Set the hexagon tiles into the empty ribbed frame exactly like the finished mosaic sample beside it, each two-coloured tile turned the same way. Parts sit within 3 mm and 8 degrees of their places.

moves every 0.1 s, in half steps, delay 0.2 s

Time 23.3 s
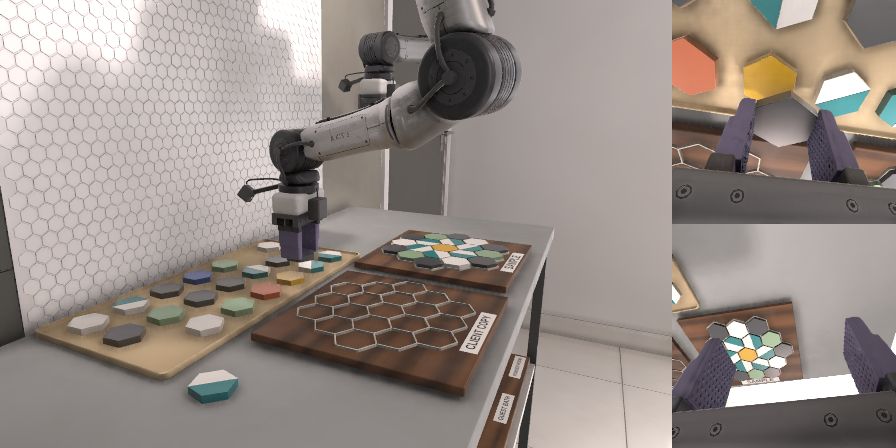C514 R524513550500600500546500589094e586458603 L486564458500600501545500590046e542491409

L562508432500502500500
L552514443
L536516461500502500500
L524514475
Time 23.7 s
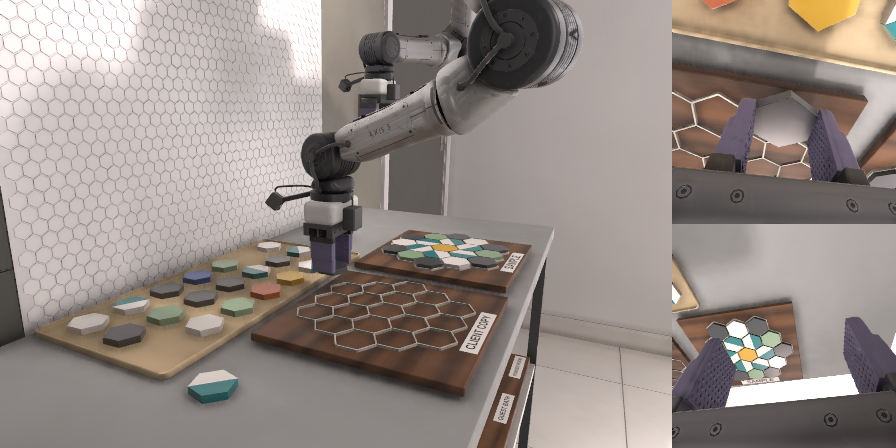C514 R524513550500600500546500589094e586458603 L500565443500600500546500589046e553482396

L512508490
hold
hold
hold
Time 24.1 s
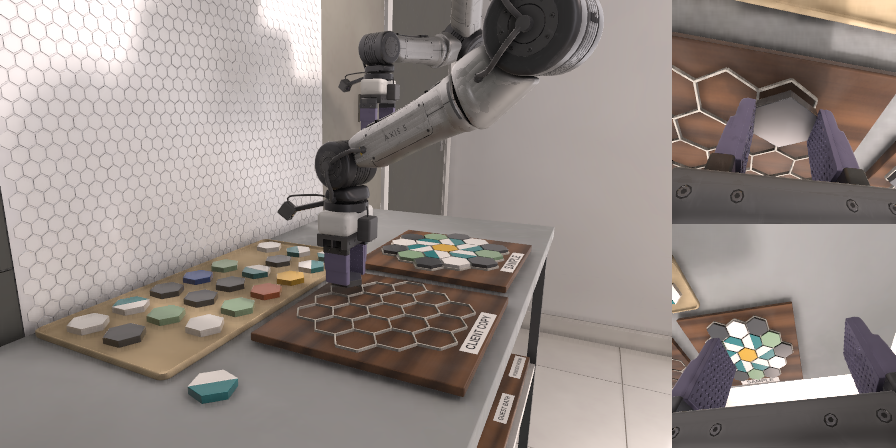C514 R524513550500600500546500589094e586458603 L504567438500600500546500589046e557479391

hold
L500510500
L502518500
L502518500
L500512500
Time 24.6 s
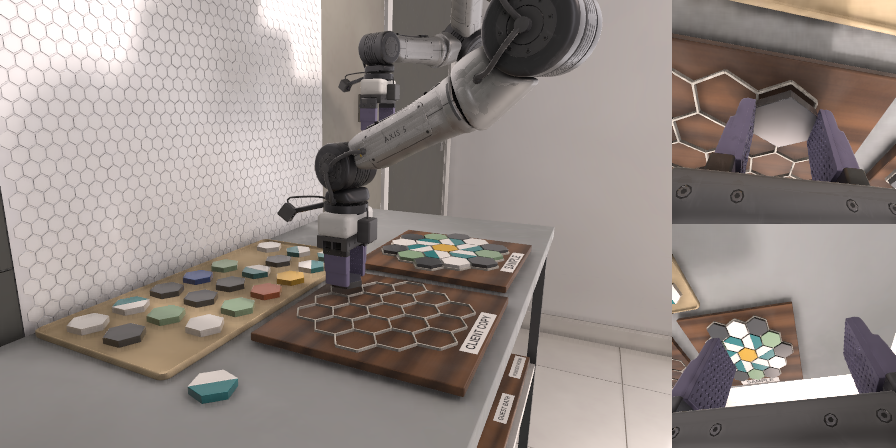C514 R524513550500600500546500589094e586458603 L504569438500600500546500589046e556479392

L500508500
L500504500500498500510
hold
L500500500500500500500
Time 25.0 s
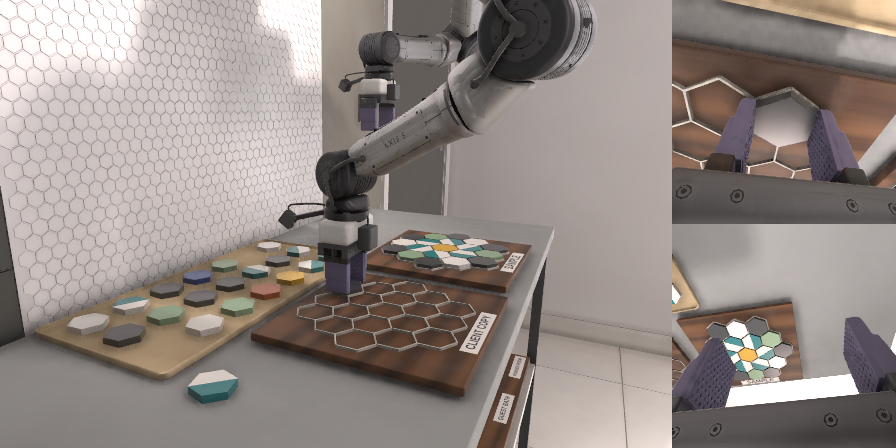C514 R524513550500600500546500589094e586458603 L504571438500600500546500589046e555480393

hold
L500498500
L498486502
L495474507
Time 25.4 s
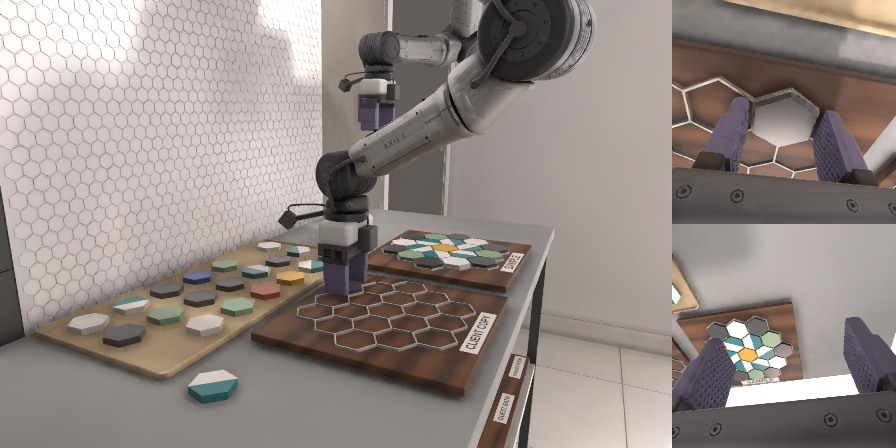C514 R524513550500600500546500589094e586458603 L504571438500600500546500589056e555480393

L484472524
L473478547500502500500
L455488574500504500500
L444494593500504500500
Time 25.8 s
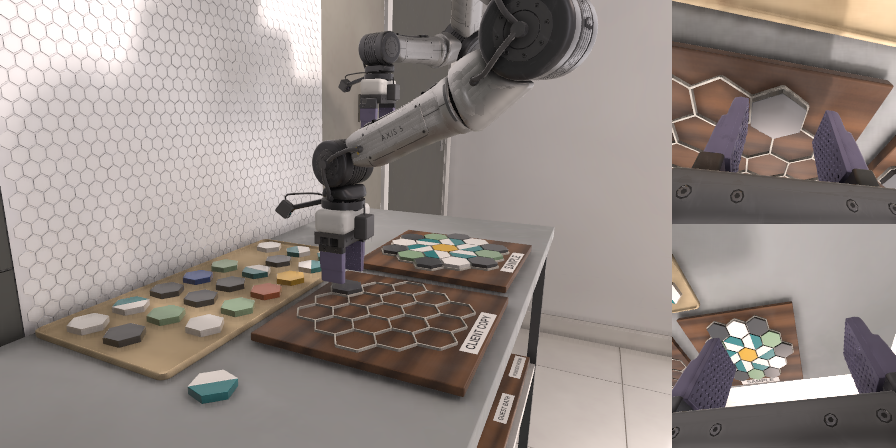C514 R524514550500600500546500589094e586458603 L502566442500600500546500589056e556480393

L439498603500504500500
L439500603500504500500
L439500601500504500500
L439500601500504500500
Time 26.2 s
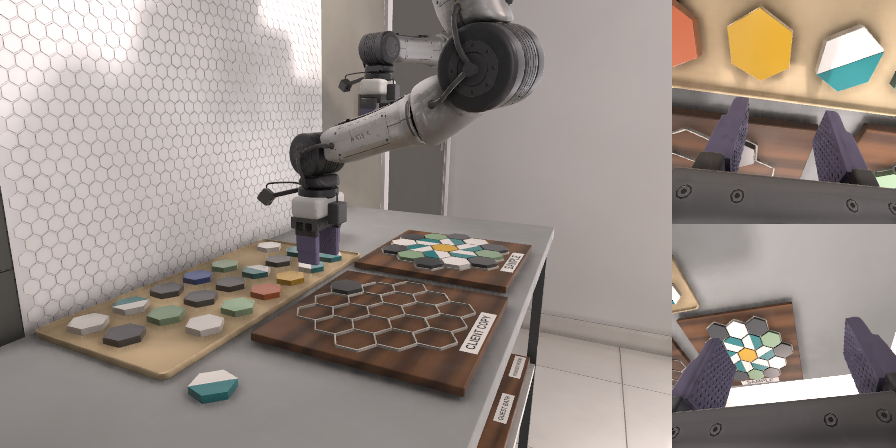C514 R524513550500600500546500589094e586458603 L491565461500600500549500587056e548488406

L439498603500506500500
L439500603
L439504601500504500500
L442510597500504500500
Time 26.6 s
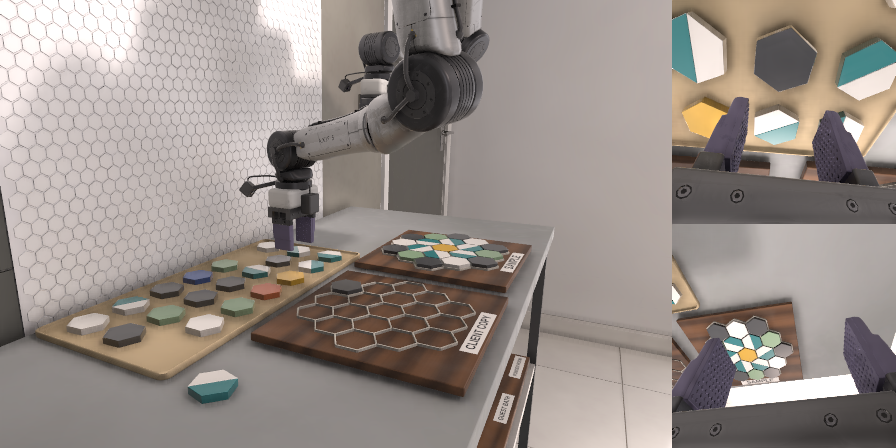C514 R524513550500600500546500589094e586458603 L478565482500600500552500586056e534494424

L447514588502504500500
L455518572502504500500
L469516550e442494538
L481512532e451496515
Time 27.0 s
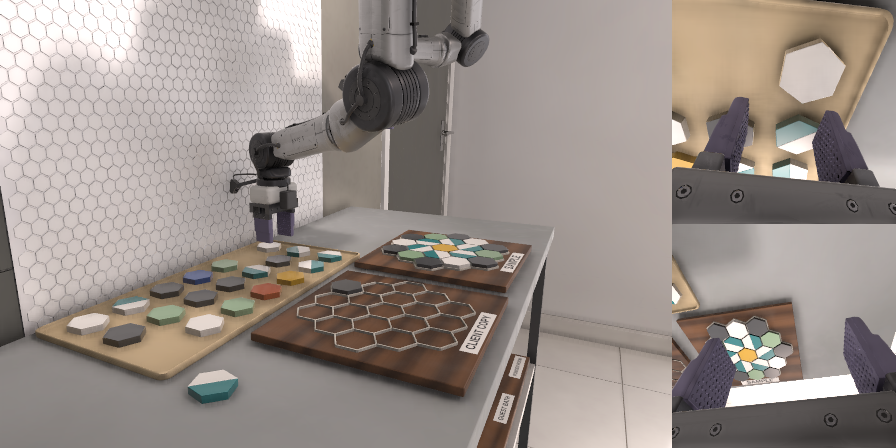C514 R524513550500600500546500589094e586458603 L466568501500600500554500584056e519495441

L490506513e471498502
L497504504e490500501
hold
hold
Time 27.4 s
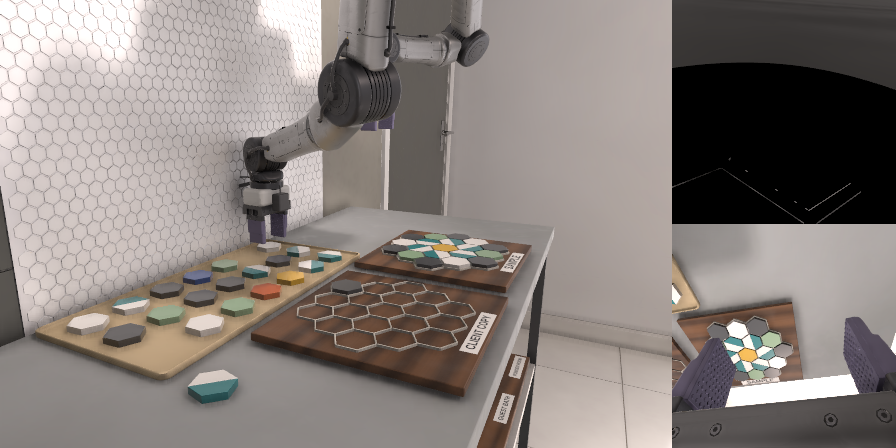C514 R524513550500600500546500589094e586458603 L462570507500600500554500584056e509494447

L502508500
L502518500
L502520500
L500512500
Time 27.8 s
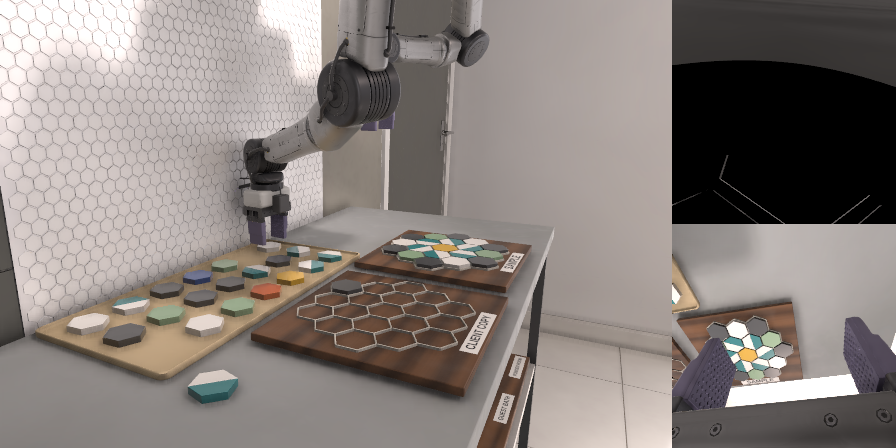C514 R524513550500600500546500589094e586458603 L463571507500600500555500584056e509494447

hold
hold
L500500500500500500460
L500502500500500500460
L500502500500500500460
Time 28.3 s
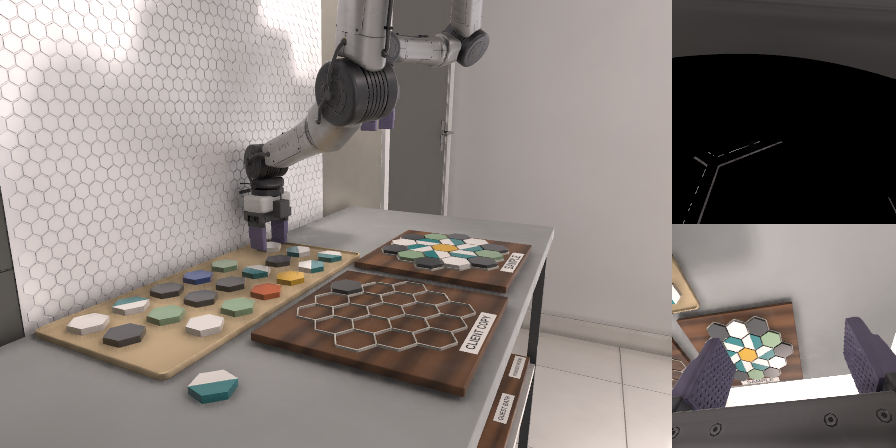C514 R524513550500600500546500589094e586458603 L463574507500600500555500584056e508494448

hold
hold
hold
hold
L500498500500500500460
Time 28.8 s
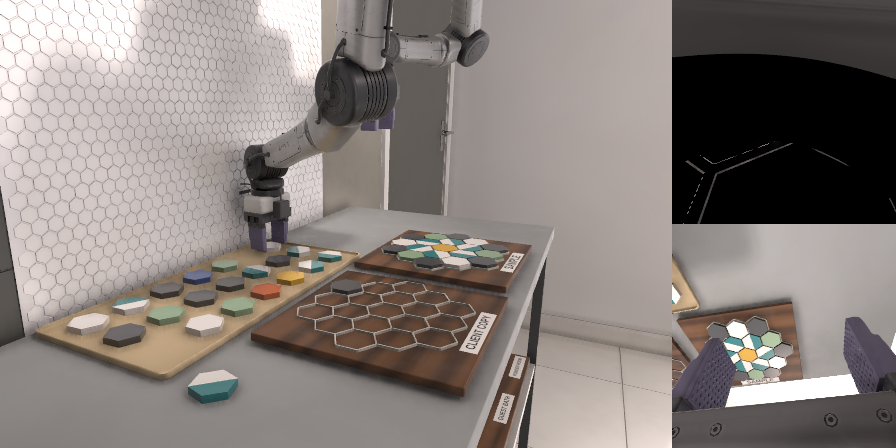C514 R524513550500600500546500589094e586458603 L463574507500600500555500584056e508494448

L500496500500500500490
L500486498500500500490
L503474492500500500490
L512466473
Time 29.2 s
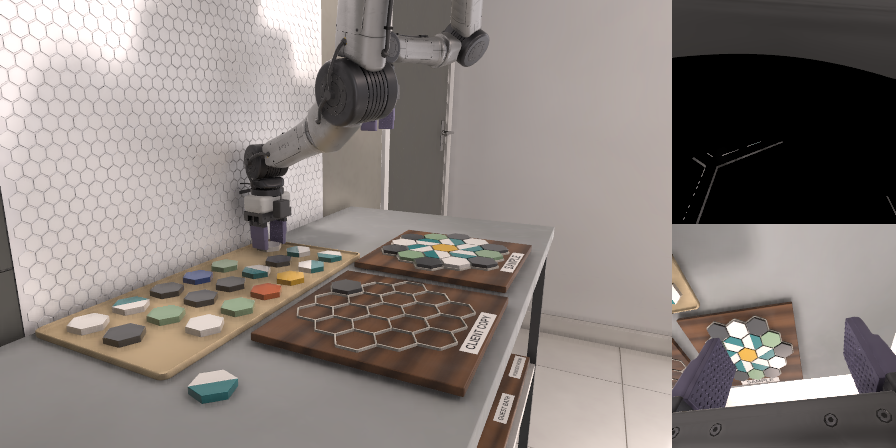C514 R524513550500600500546500589094e586458603 L463573507500600500555500584046e508494448

L523464451498498500500
L533468424
L541474407500496500500
L545486397500496500500
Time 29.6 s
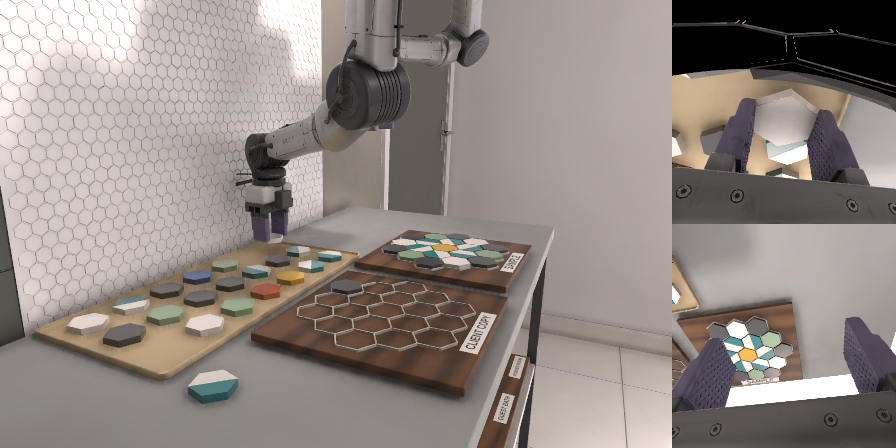C514 R524513550500600500546500589094e586458603 L465567502500600500554500584046e514495441

L547494396500496500500
L545500395500496500500
L545502397
L545502397498496500500
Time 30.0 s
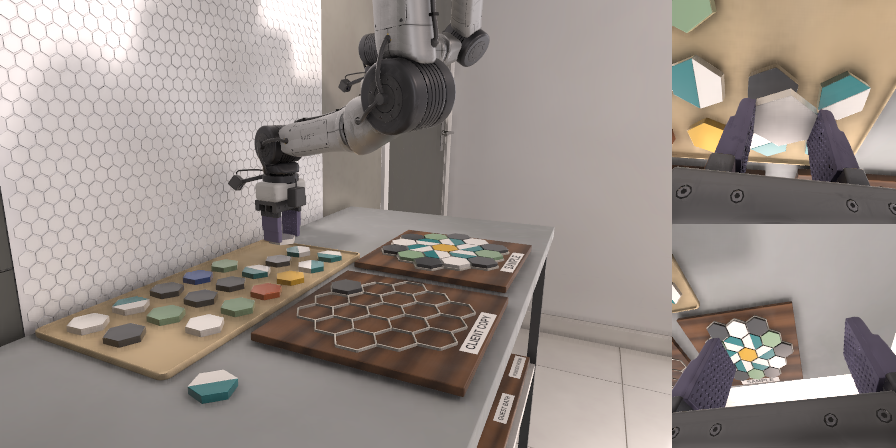C514 R524513550500600500546500589094e586458603 L474563482500600500552500585046e527496423

L545500397498496500500
L547500398500496500500
L545502397500496500500
L545502397500496500500
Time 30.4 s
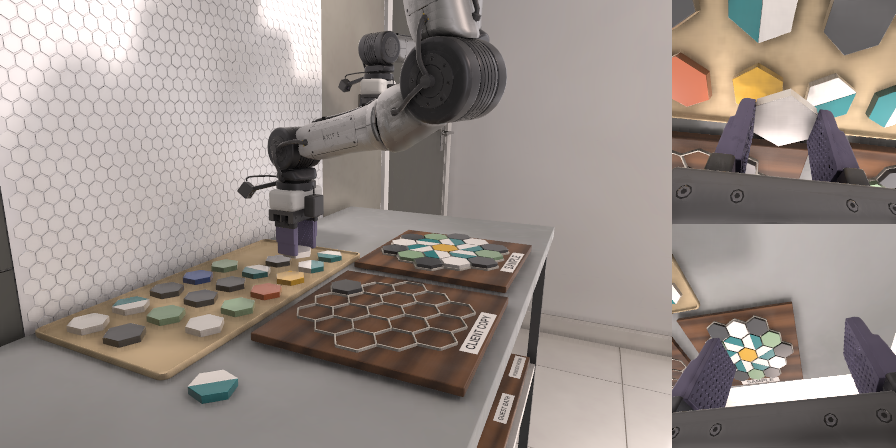C514 R524513550500600500546500589094e586458603 L484563461500600500550500587046e538491405

L542502401500496500500
L539508413
L532514428500498500500
L523516449
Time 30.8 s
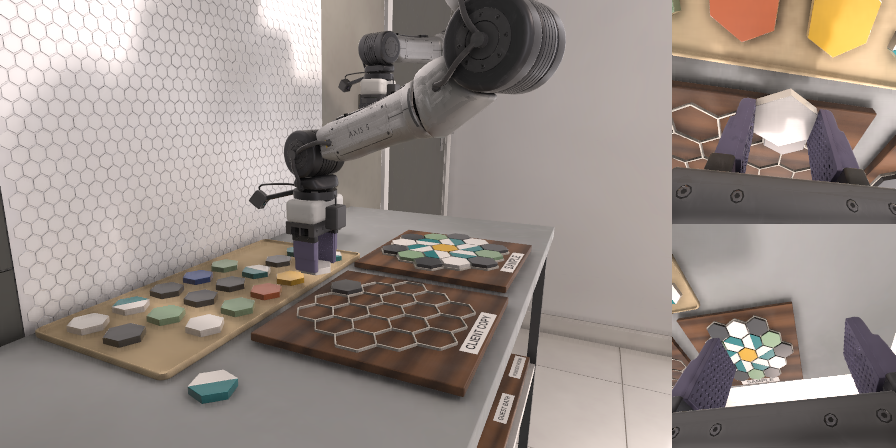C514 R524513550500600500546500589094e586458603 L493564439500600500547500588046e547483389

L515512468
L506508485
hold
hold
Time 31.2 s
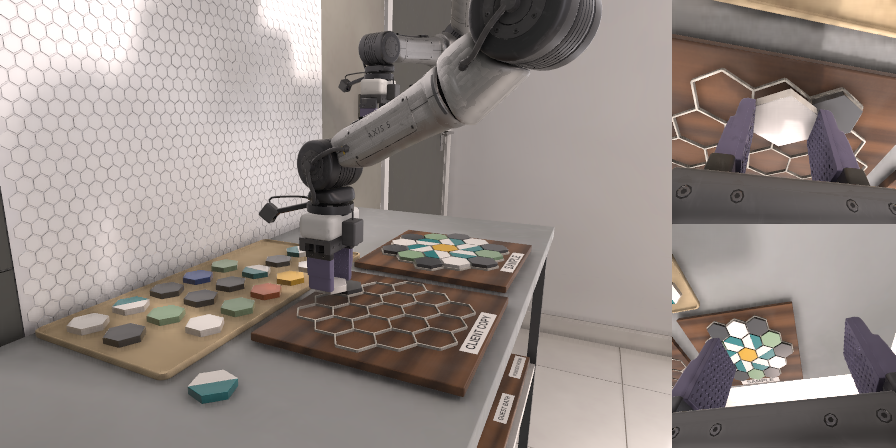C514 R524513550500600500546500589094e586458603 L498566428500600500546500589046e550477381

hold
L500508500500498500500
L500516500
L500518500
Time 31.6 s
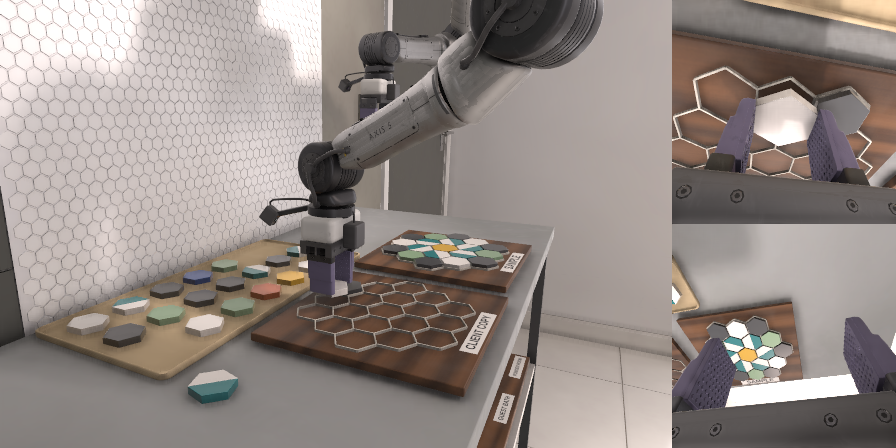C514 R524513550500600500546500589094e586458603 L499567427500600500546500589046e550477381

L500512500
L500506500
L500502500500500500510
hold
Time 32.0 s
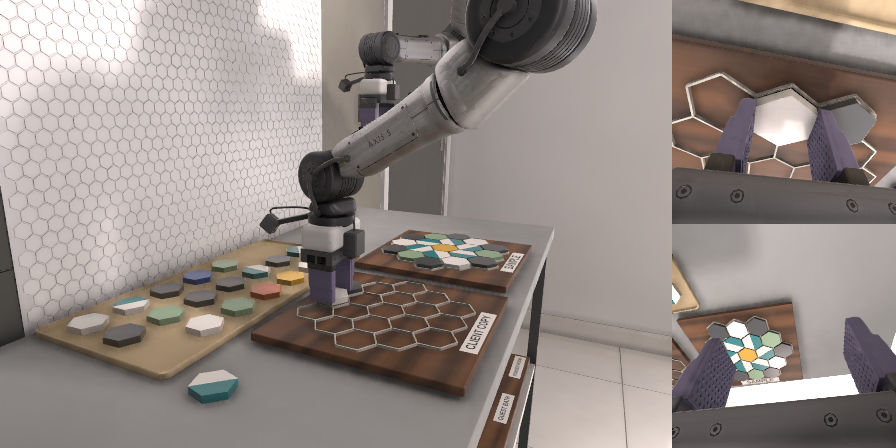C514 R524513550500600500546500589094e586458603 L499570427500600500546500589046e550478382

hold
hold
hold
hold
L500498500
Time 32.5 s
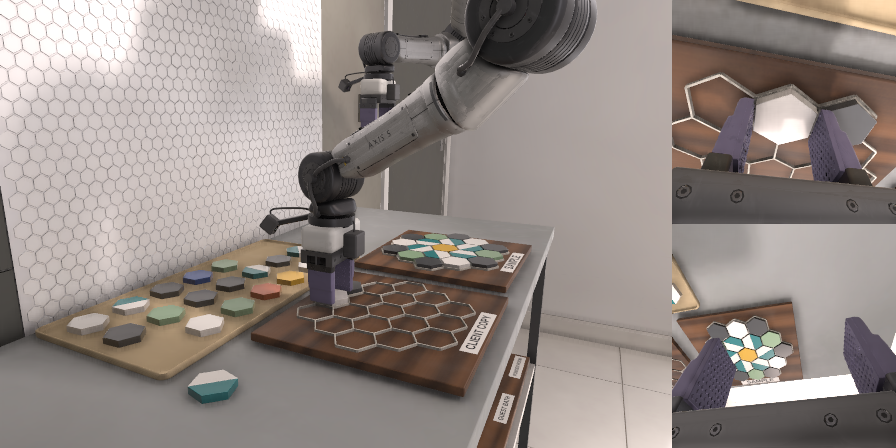C514 R524513550500600500546500589094e586458603 L499570427500600500546500589053e550478382

L498486500
L494476501
L475476505500502500500
L452484511
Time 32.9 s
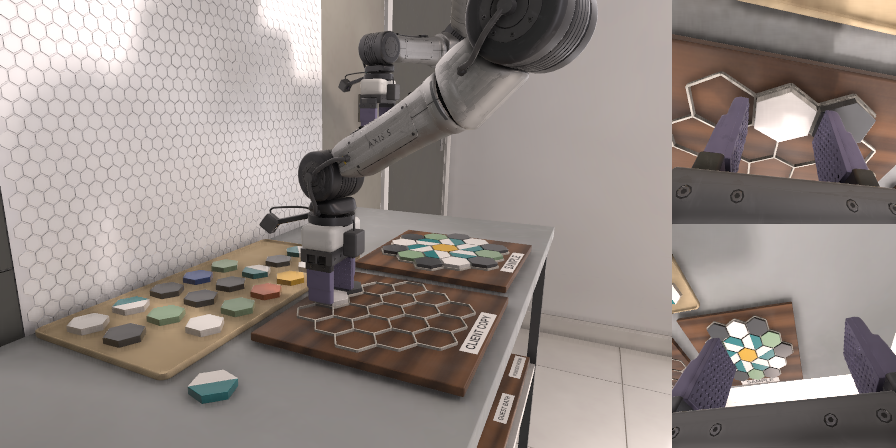C514 R524513550500600500546500589094e586458603 L499569427500600500546500589056e550478382

L425490518500504500500
L408496521500504500500
L398500522500504500500
L396500524500504500500
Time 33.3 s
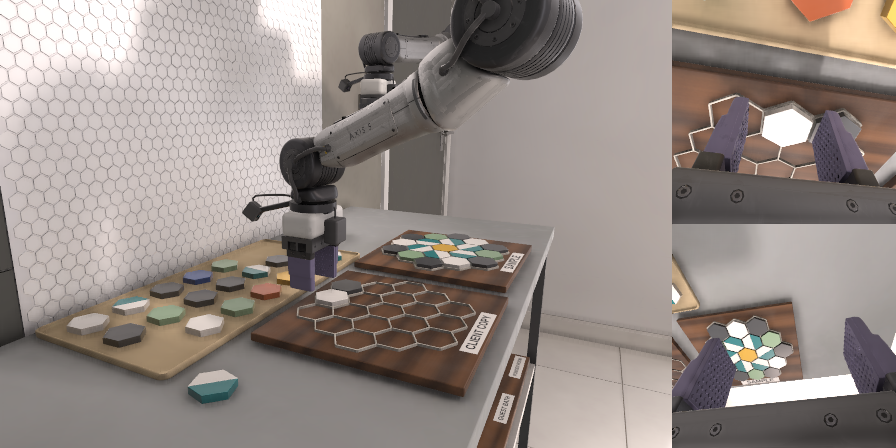C514 R524513550500600500546500589094e586458603 L490565429500600500547500588056e544480382

L400500524500506500500
L400500522500506500500
L400500522500506500500
L400500522500504500500
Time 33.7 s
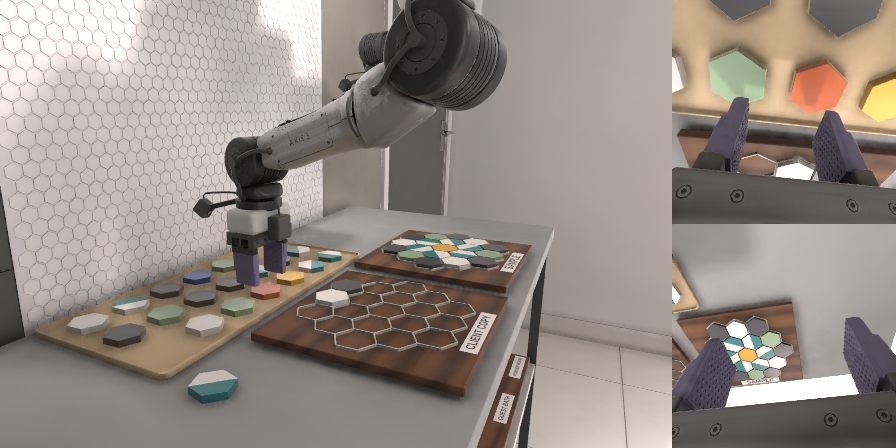C514 R524513550500600500546500589094e586458603 L468565434500600500550500587056e527488387

L400506524500504500500
L400510522500504500500
L412516520500504500500
L427518516500504500500
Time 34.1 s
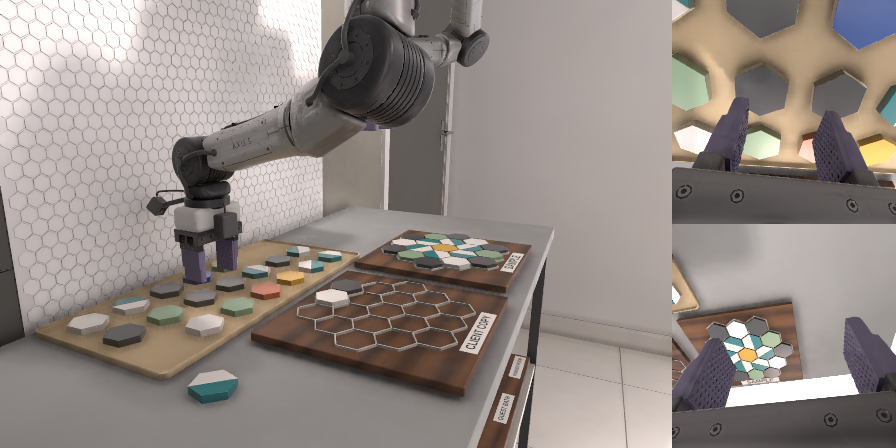C514 R524513550500600500546500589094e586458603 L447566438500600500553500585056e510491394

L450518511
L467512507
L486506502
hold
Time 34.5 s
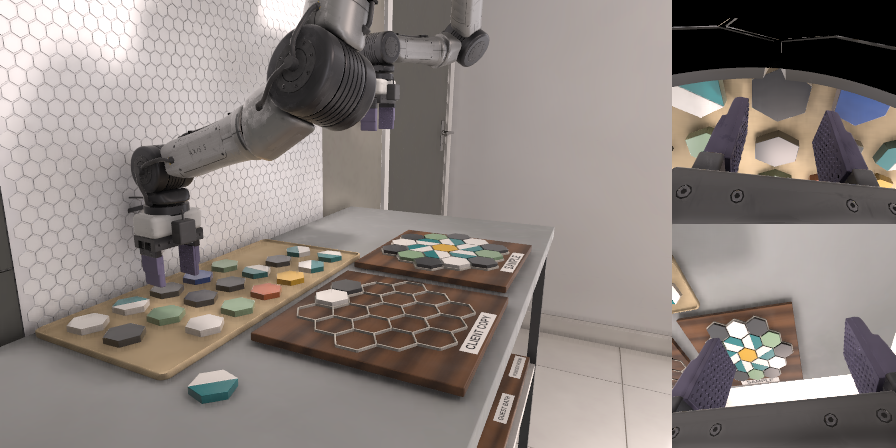C514 R524513550500600500546500589094e586458603 L432569442501600500555500583056e496492402

hold
hold
L498510502500494502500
L498520502500488502500
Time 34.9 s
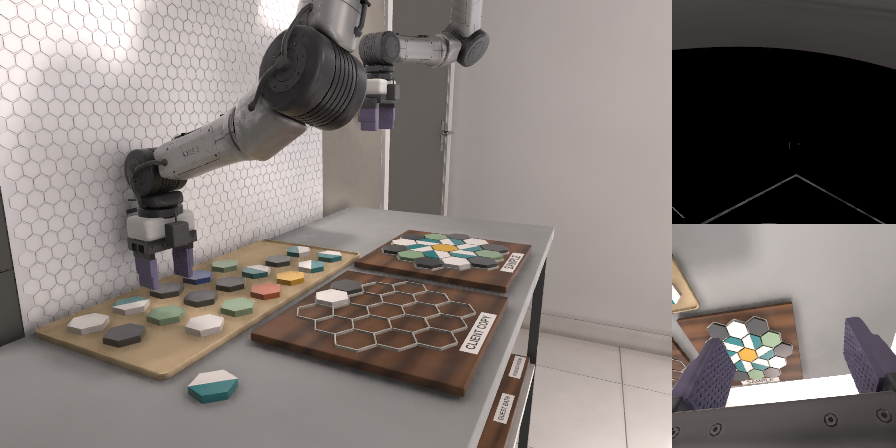C514 R524513550500600500546500589094e586458603 L430570442500600500555500583056e494492403

L498520502500490500500
L498512500
hold
hold
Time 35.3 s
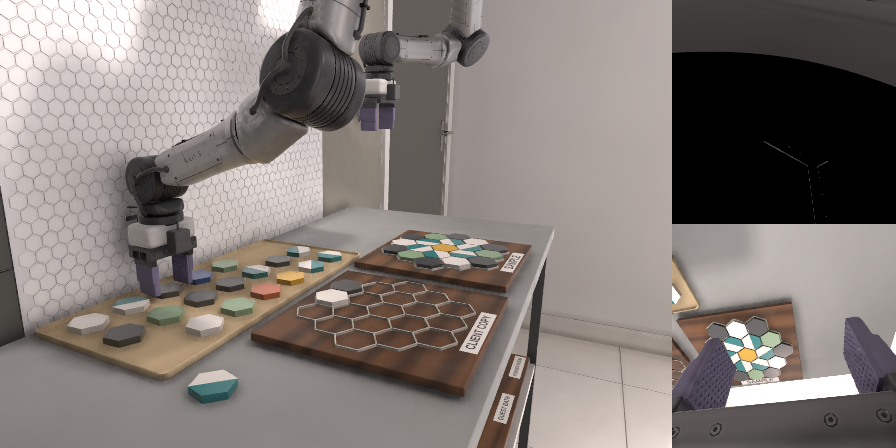C514 R524513550500600500546500589094e586458603 L429573442500600500550500586056e494493405

L502500500500500500460
L502500500500500500460
L500500498500500500460
L500500500500500500460
L500500500500500500490
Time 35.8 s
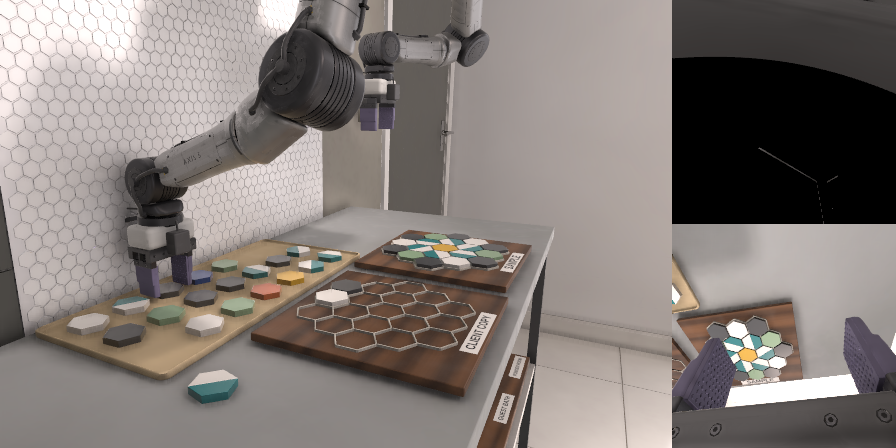C514 R524513550500600500546500589094e586458603 L429574442500600500550500586051e493493405

L500500500500500500490
L500498500500500500490
L502486498
L506474497
L524466489
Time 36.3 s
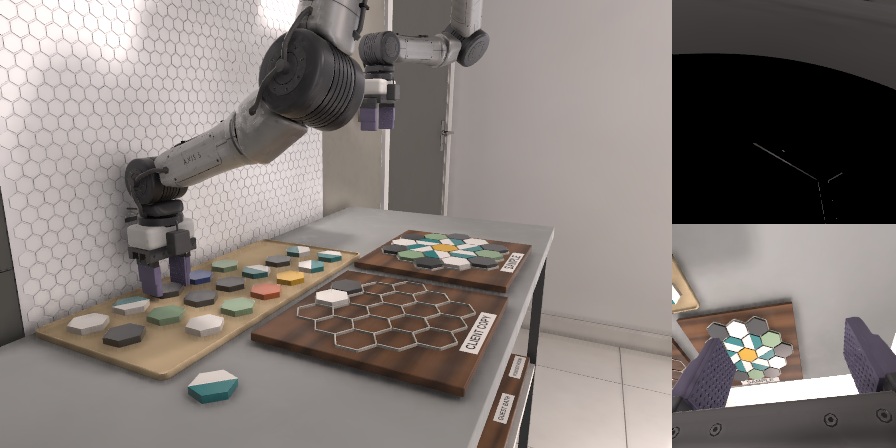C514 R524513550500600500546500589094e586458603 L429574442500600500550500586046e494493405

L543462482
L569466471500498500500
L584474463
L592486461500498500500
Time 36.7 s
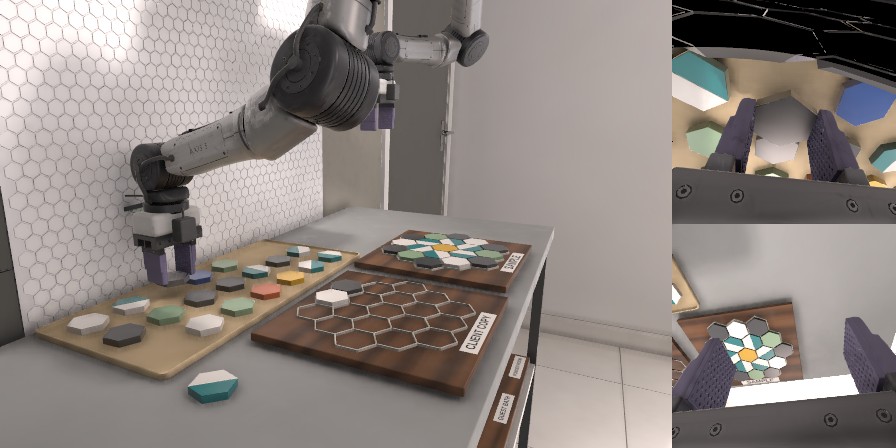C514 R524513550500600500546500589094e586458603 L434567440500600500550500586046e499492399

L594496461500498498500
L594500461
L592500461500498500500
L592500461
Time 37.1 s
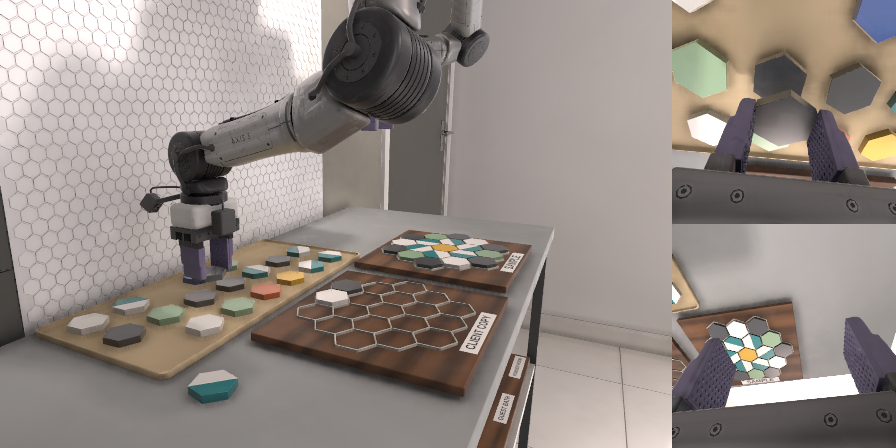C514 R524513550500600500546500589094e586458603 L452563433500600500549500587046e515489388

L592502462500496500500
L594502461
L592502461
L582508465500498500500
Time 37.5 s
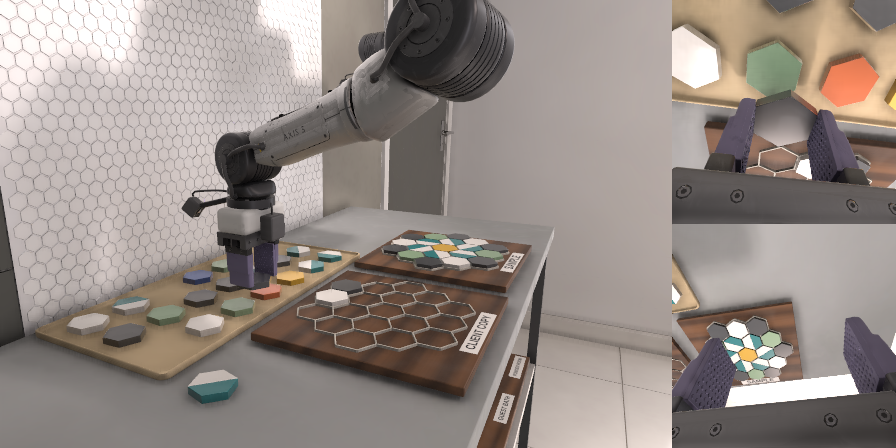C514 R524513550500600500546500589094e586458603 L472563424500600500547500588046e531483380

L566514473
L547516482
L530512486
L513506492
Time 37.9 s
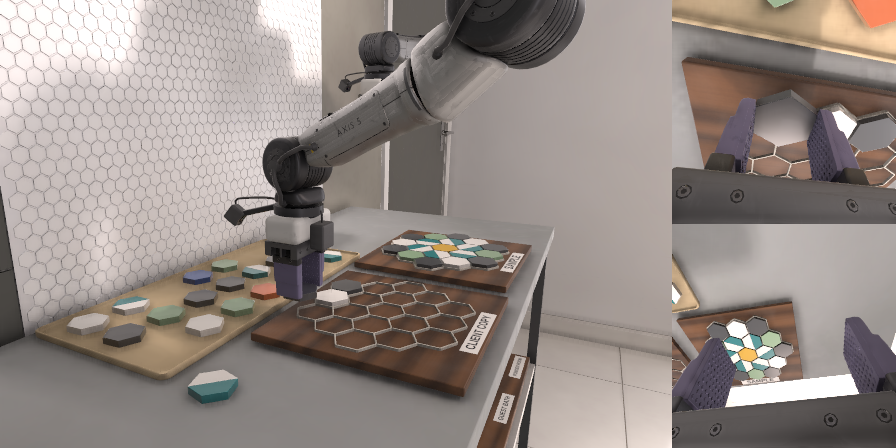C514 R524513550500600500546500589094e586458603 L489565417500600500546500589046e544476375

hold
hold
hold
hold
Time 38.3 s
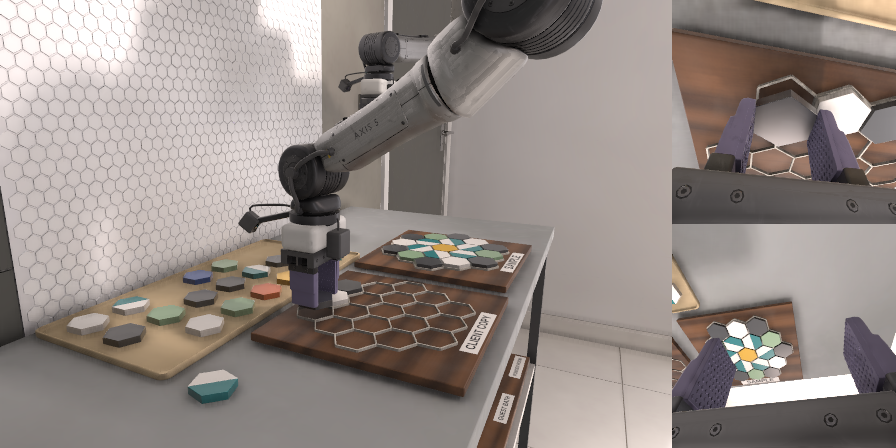C514 R524513550500600500546500589094e586458603 L493567415500600500546500589046e546474374

L500510502
L498518502
L500518502
L500512500
hold
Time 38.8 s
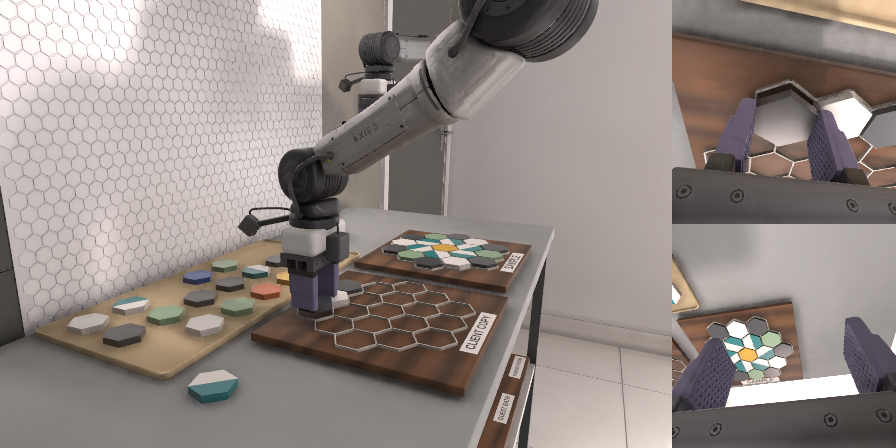C514 R524513550500600500546500589094e586458603 L493569416500600500546500589046e546475375

L500502500500498500510
hold
hold
hold
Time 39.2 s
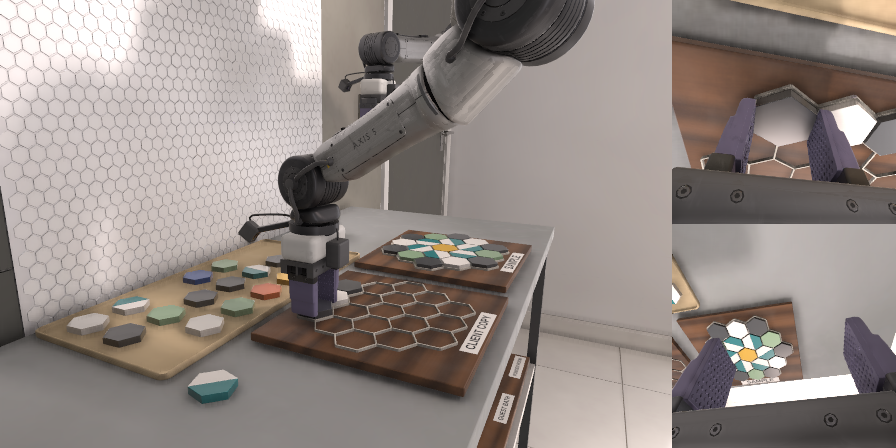C514 R524513550500600500546500589094e586458603 L493570416500600500546500589046e545476376

hold
hold
L500498500
L498488502
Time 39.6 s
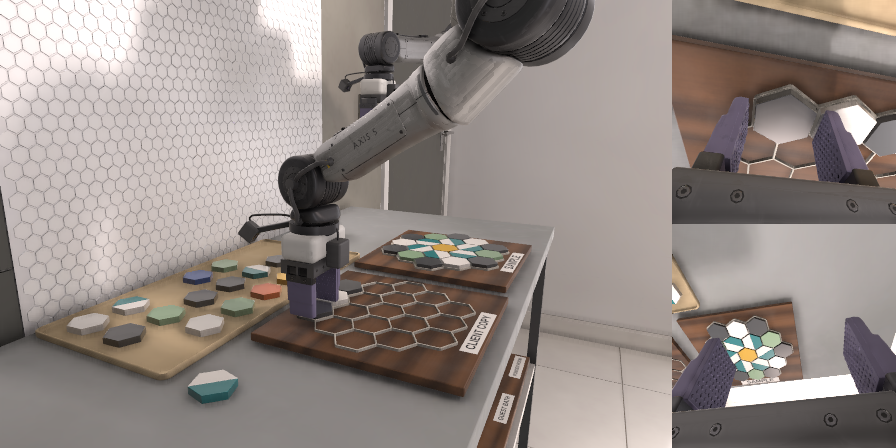C514 R524513550500600500546500589094e586458603 L493570416500600500545500589056e546476376

L493476505
L483476522
L468482540
L450492566500498500500
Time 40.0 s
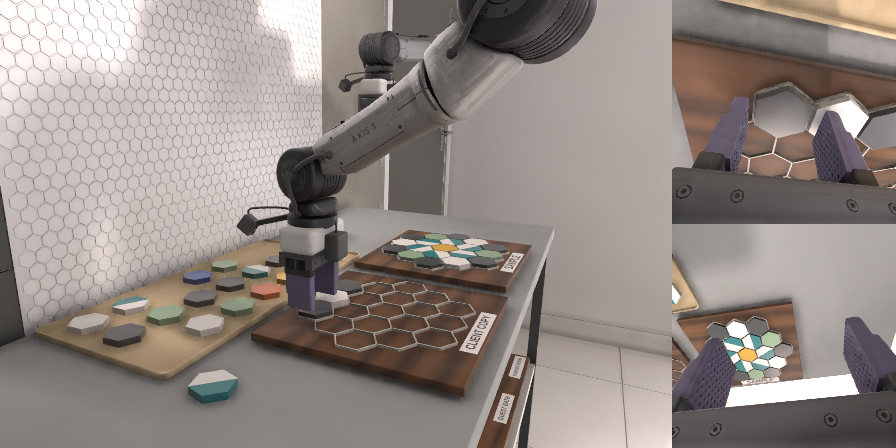C514 R524513550500600500546500589094e586458603 L492567416500600500545500589056e546475375

L436496580500496500500
L431500587500496500500
L431500587500496500500
L433500586500496500500
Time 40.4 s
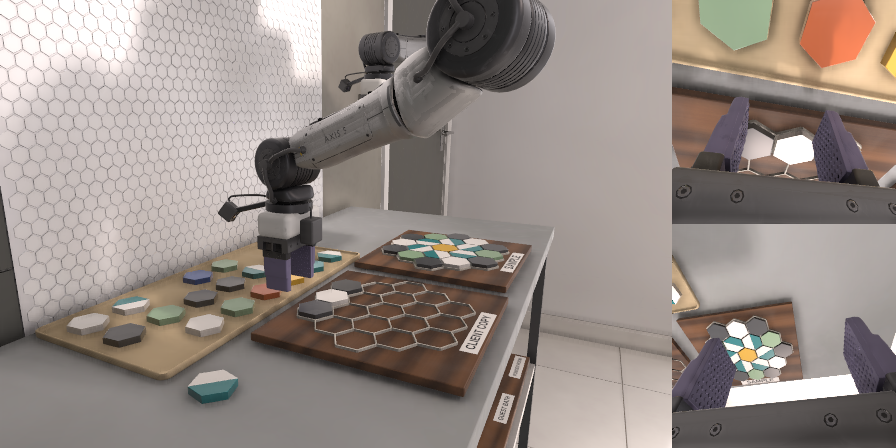C514 R524513550500600500546500589094e586458603 L481565430500600500544500590056e540482382

L433500586500496500500
L431500587500496500500
L431500587500496500500
L431504587500496500500
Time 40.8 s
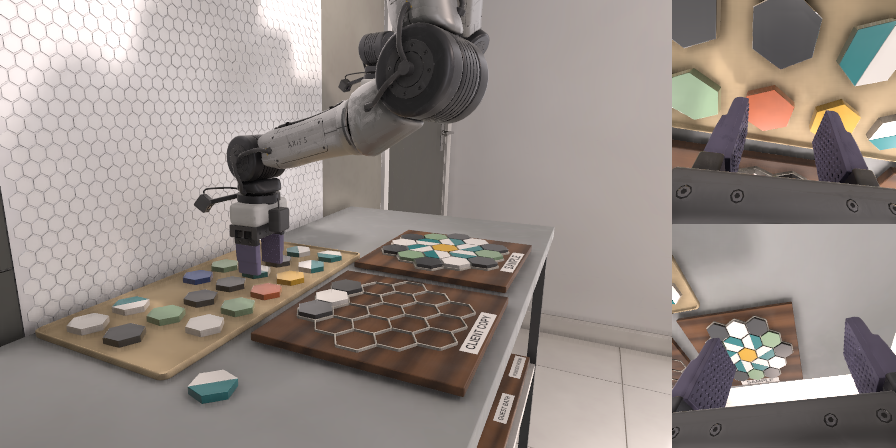C514 R524513550500600500546500589094e586458603 L467566448500600500541500591056e528491397

L434510584500496500500
L441516575500496500500
L451518562
L466516544500498500500
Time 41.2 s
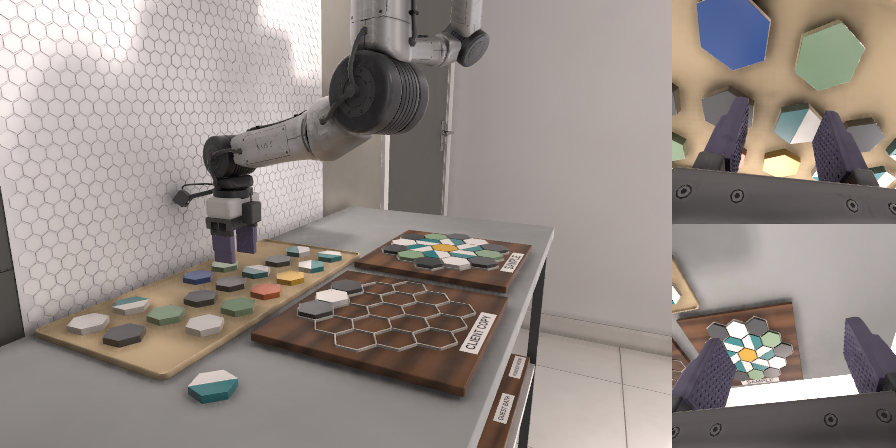C514 R524513550500600500546500589094e586458603 L453567466500600500538500592056e514496414

L478512527
L490508513
hold
hold
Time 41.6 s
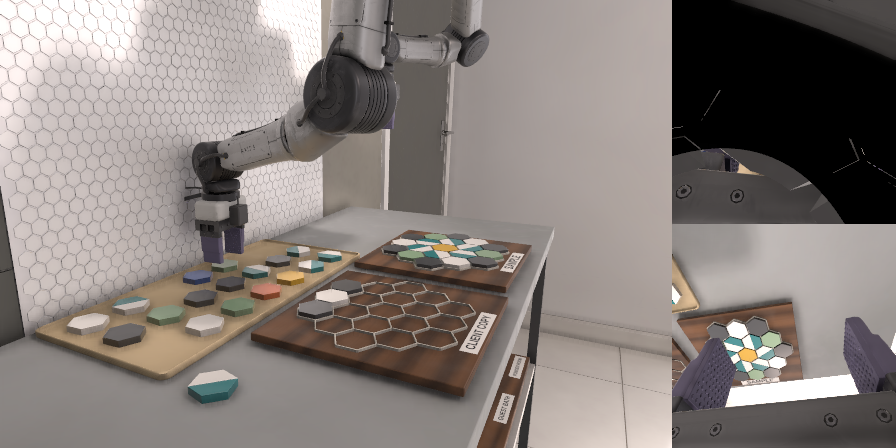C514 R524513550500600500546500589094e586458603 L446570474500600500537500593056e505496425

hold
hold
L500510500500498500500
L502518500
L502518500
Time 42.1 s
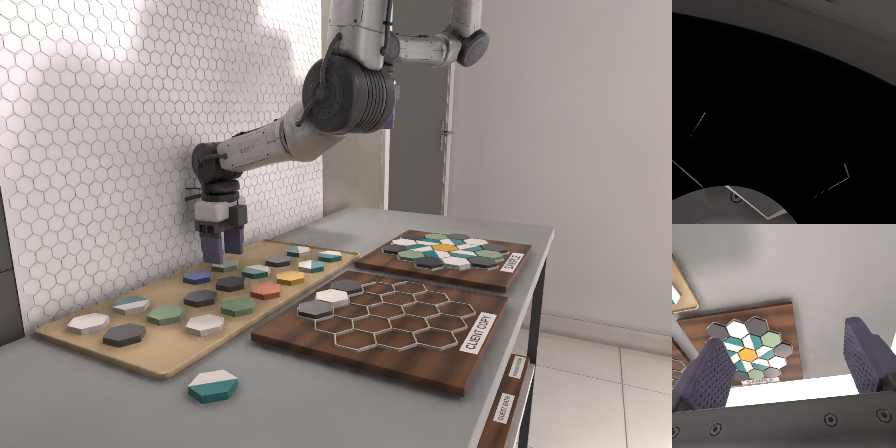C514 R524513550500600500546500589094e586458603 L446571474500600500537500593056e505496425

L500512500
hold
hold
hold
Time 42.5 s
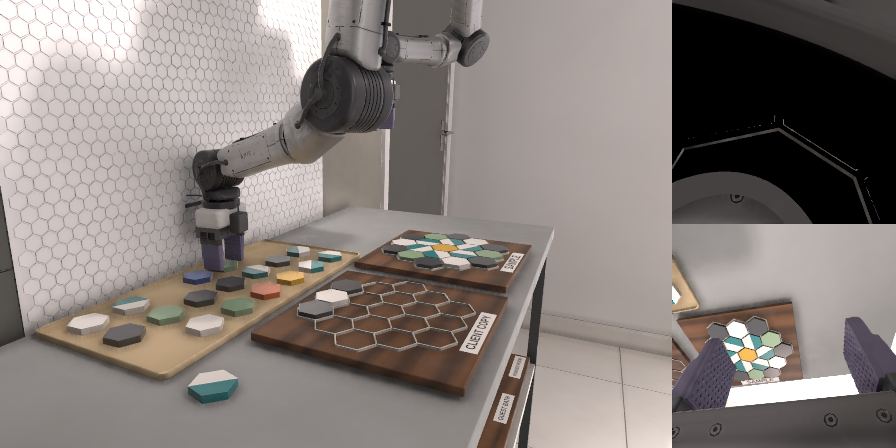C514 R524513550500600500546500589094e586458603 L446574474500600500536500593056e504496426

L502500500500500500460
L500500500500500500460
L500500500500500500460
hold
L500500500500500500460
L500500500500500500460
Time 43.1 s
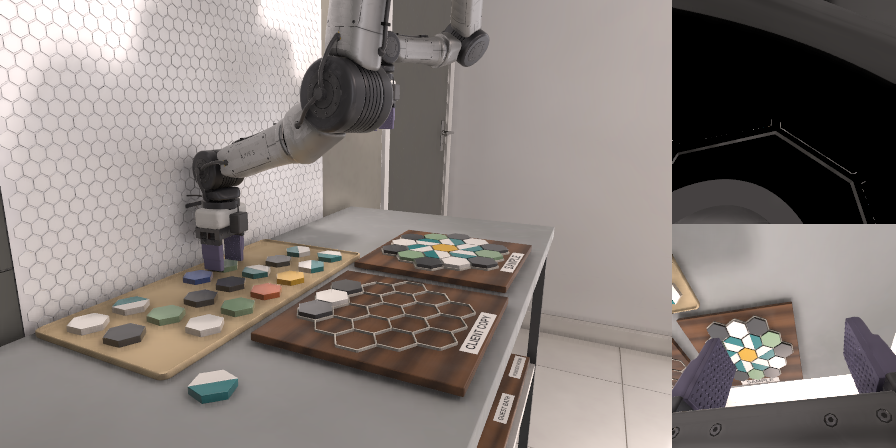C514 R524513550500600500546500589094e586458603 L446574475500600500536500593050e504496426

L500500500500500500490
L500500500500500500490
L502494498500500500490
L502480498
L513468492
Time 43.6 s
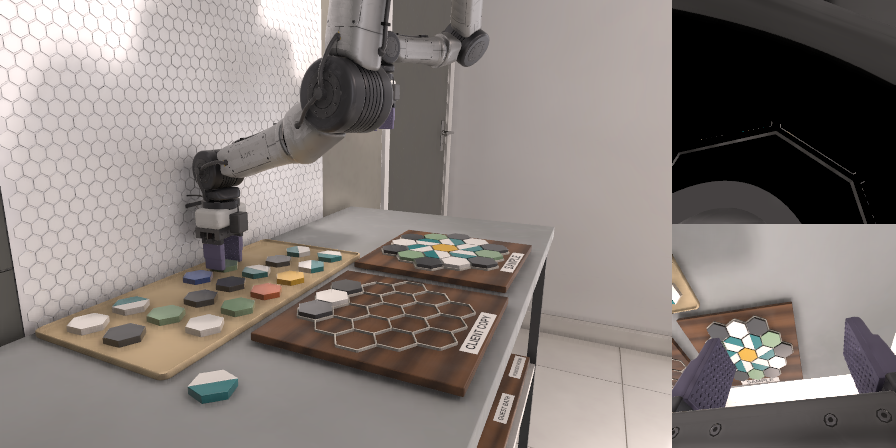C514 R524513550500600500546500589094e586458603 L446574475500600500536500593046e504496426

L531464484
L557466472500502500500
L576470462500504500500
L589478456500504500500
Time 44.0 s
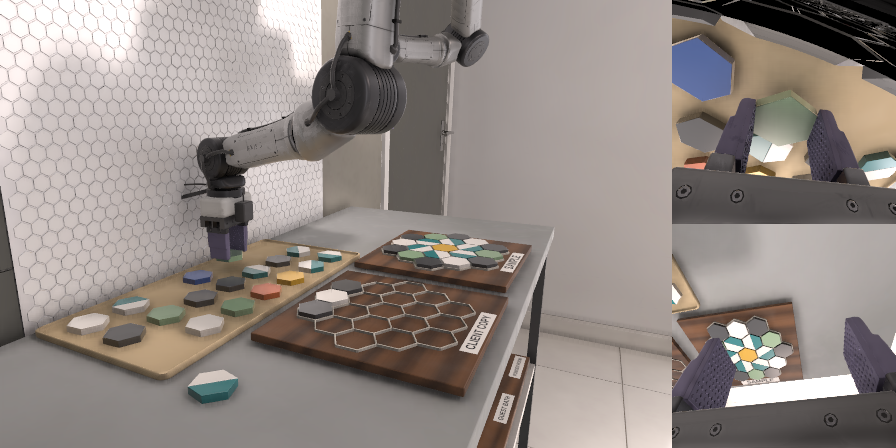C514 R524513550500600500546500589094e586458603 L450567472500600500537500593046e509497423

L591490454500504500500
L591498454
L591502456500504500500
L591502456
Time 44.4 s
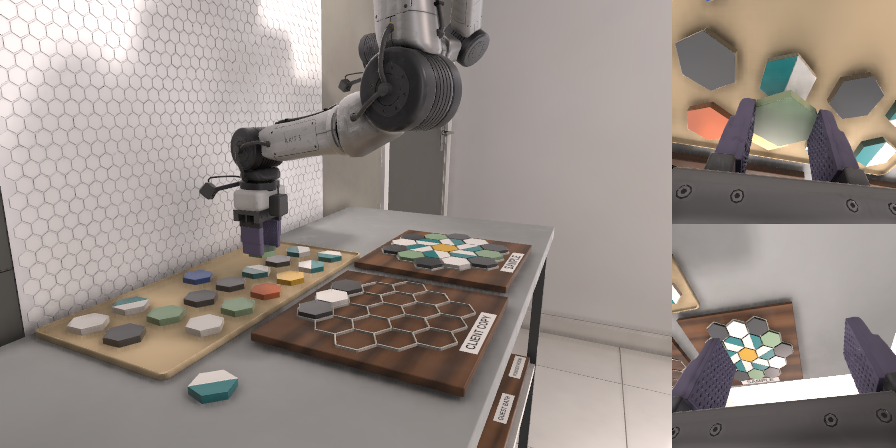C514 R524513550500600500546500589094e586458603 L468563463500600500539500592046e524495411

L591500454500504498500
L590500452500504500500
L589500454500504500500
L591500454500504500500
